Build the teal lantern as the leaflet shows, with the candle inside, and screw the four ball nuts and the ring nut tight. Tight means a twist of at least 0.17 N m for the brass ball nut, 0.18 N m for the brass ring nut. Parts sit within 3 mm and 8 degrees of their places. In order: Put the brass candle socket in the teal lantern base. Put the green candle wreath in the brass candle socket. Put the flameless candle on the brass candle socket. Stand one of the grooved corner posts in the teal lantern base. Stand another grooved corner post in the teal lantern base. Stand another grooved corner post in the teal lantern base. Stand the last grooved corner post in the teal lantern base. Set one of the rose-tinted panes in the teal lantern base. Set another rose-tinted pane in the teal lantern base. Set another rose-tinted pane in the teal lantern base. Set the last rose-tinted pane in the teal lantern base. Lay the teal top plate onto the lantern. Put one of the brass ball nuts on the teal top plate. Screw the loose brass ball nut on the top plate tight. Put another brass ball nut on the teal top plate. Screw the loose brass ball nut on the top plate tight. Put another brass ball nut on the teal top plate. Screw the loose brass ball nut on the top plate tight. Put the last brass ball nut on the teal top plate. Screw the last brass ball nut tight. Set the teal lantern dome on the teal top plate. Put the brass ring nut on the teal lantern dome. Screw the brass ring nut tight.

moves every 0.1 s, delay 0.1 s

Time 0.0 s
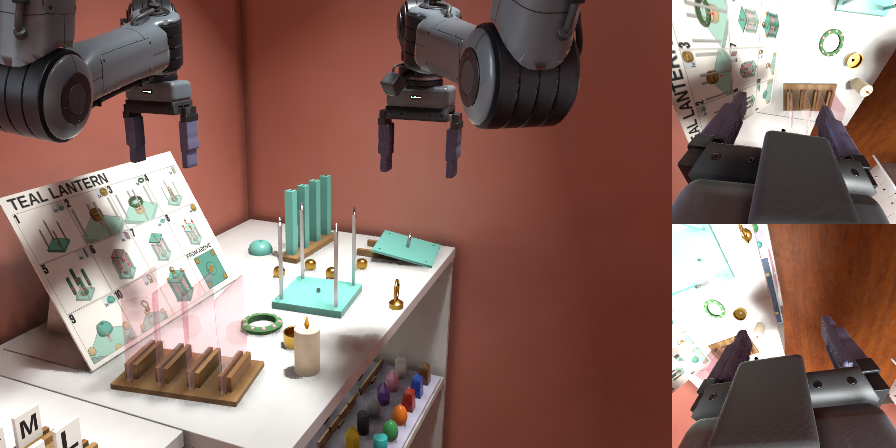C517 R532555498500600500591500459094e542511408 L429555512500600500591500459094e420517426

hold
R503500497500501500500 L502502497500502500500
R508501492500504500500 L505504493500505500500
R517502483500508500500 L510510484500510500500
R526503474500513500500 L516515475500517500500
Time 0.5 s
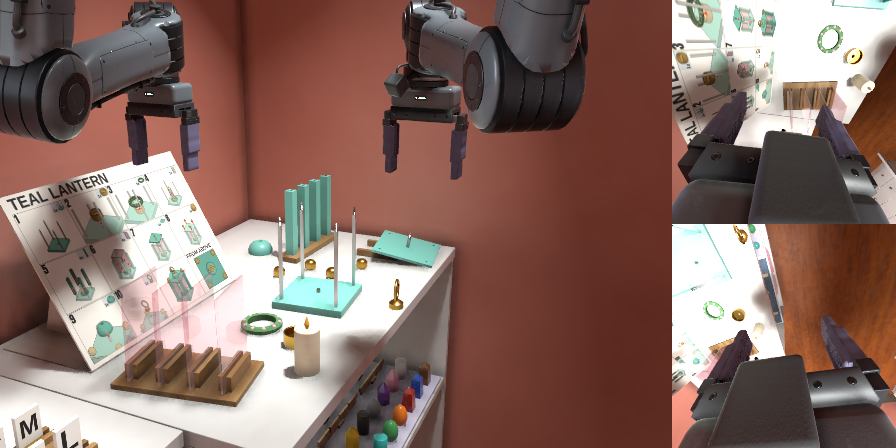C517 R534555495500600500589500455094e543512407 L431556510500600500589500454094e420517424

R534504467500516500500 L521520467500522500500
R538504463500518500500 L523523463500524500500
R539503462499519500500 L523522464500524500500
R540504461499519500500 L522520466500523500500
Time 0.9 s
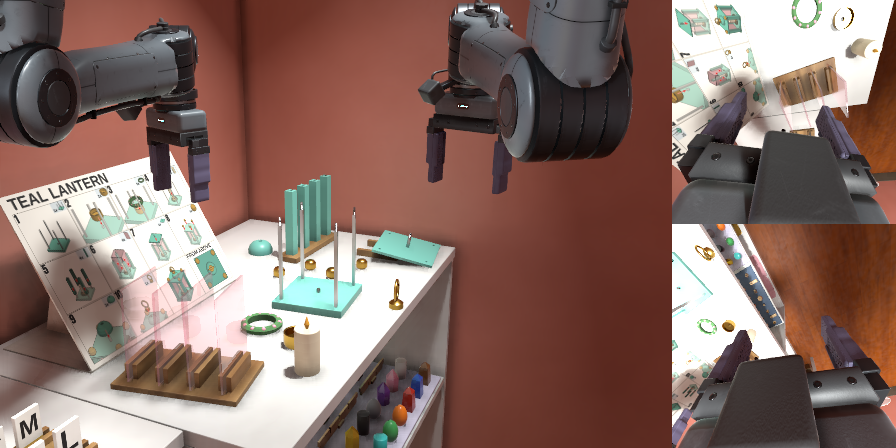C517 R550557480500600500575500434094e548516393 L440565495500600500568500427094e422516410

R540504462500518500500 L516515474500518500500
R539504462500518500500 L510510483500511499500
R539503463500519500500 L506505492500506499500
R540503462499519499500 L502502497500502500500
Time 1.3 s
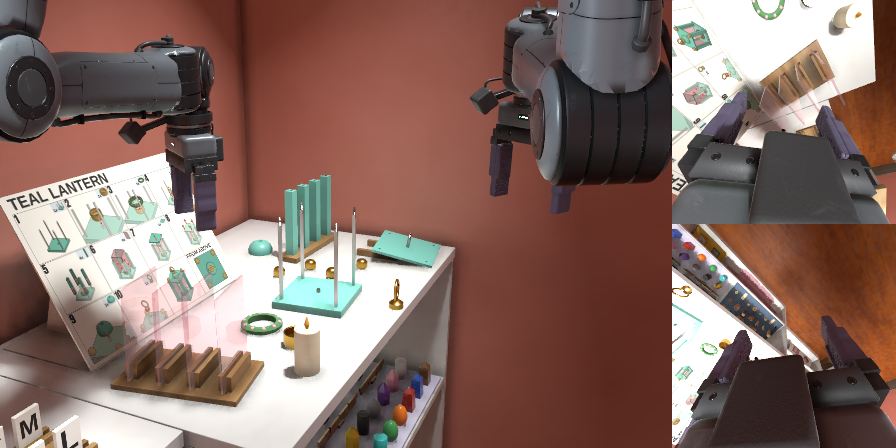C517 R568558463499600501553501415094e551517378 L447571486500600500549500413094e421513400

R537504463499518499500
R534504466500517500500
R527503473500513500500
R518502483499508500500
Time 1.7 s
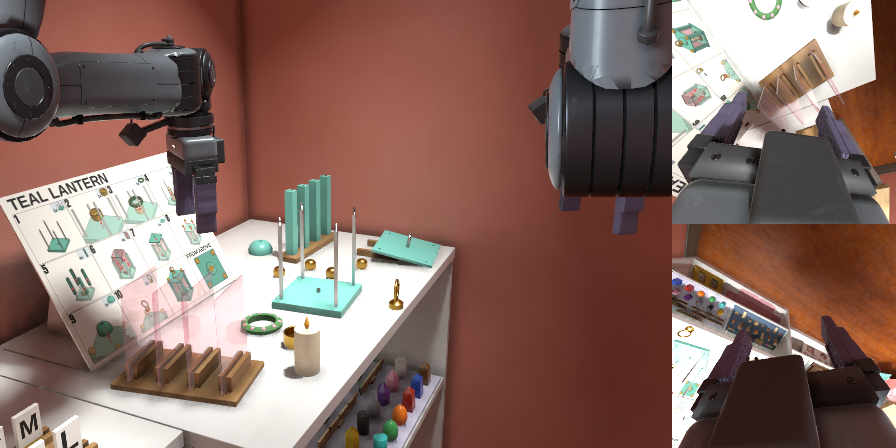C517 R584560447499600501528501404094e549517367 L447571485500600500548500412094e421513399

R509501492499504500500 L500500501
R503500497500502499500
hold
hold
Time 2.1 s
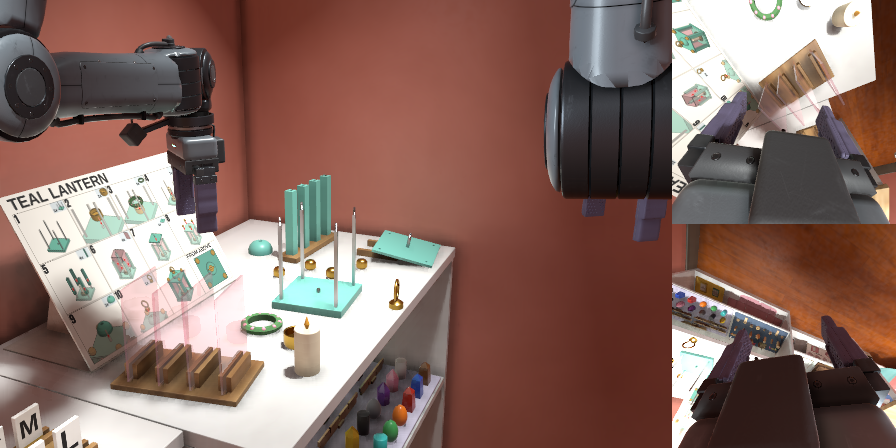C517 R588560444500600500522500402094e549517365 L447571485500600500548500412094e421513399

hold
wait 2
B501501497
B502502493
B503503489
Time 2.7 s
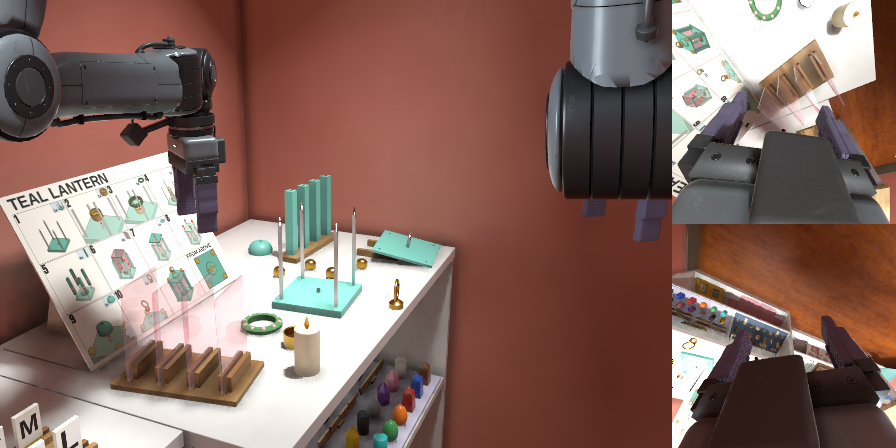C517 R588560444500600500522500402094e549517364 L447572486500600500548500412094e421513400

B504504484
B505506480
B506507475
B507508471
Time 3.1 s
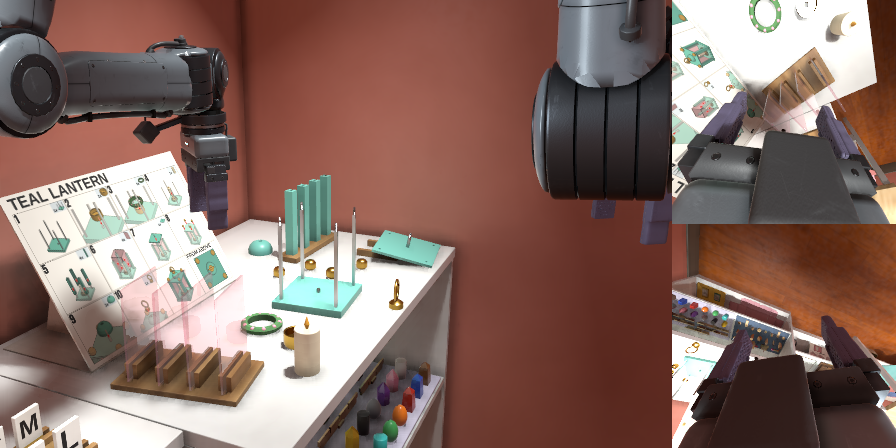C517 R589560441500600500516500401094e547517364 L451572490500600500543500410094e421513405

B508510467
B510511463
B511512459
B512512455
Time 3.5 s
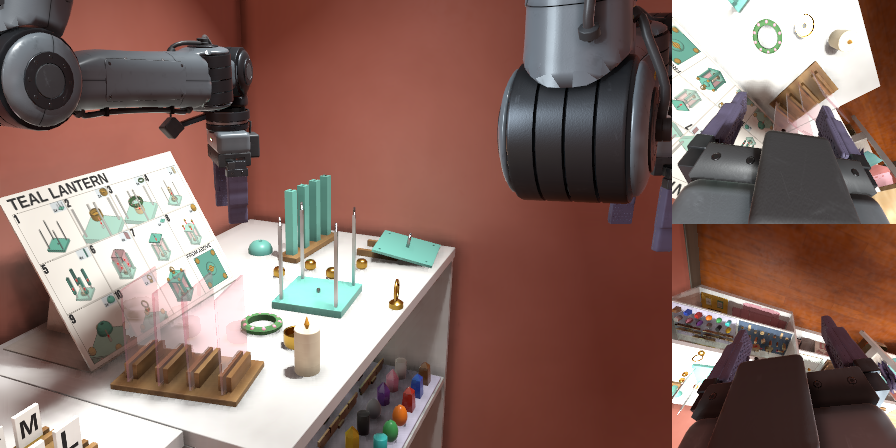C517 R591560435500600500506500400094e541517363 L460572499500600500533500406094e420513417

B512513451
B513515447
B515516444
B516516441
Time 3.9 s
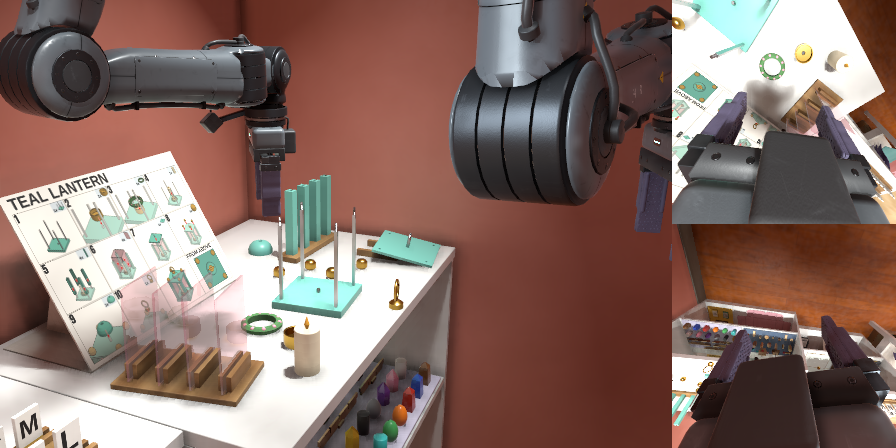C517 R594560425500600500490500401094e533517362 L474572509500600500518500402094e422513434

B516517438
B517518435
B518519432
B519519429
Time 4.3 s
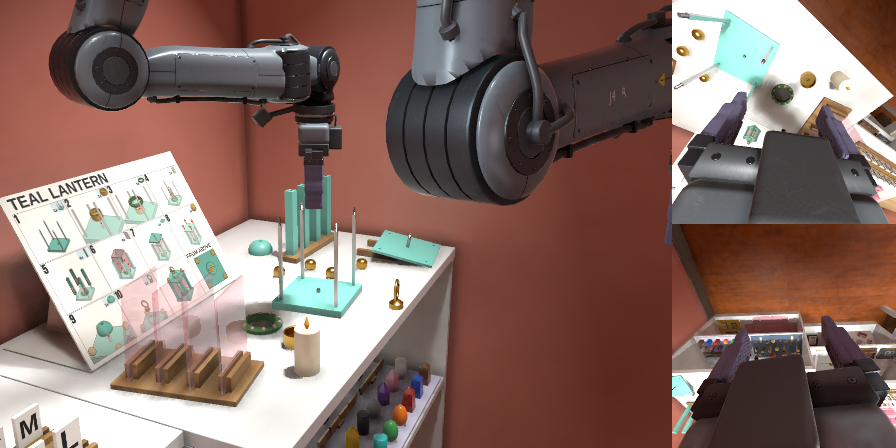C517 R595560413500600500470500404094e523517363 L493572519500600500498500400094e427513455

B519520427
B520520425
B520521423
B521522422
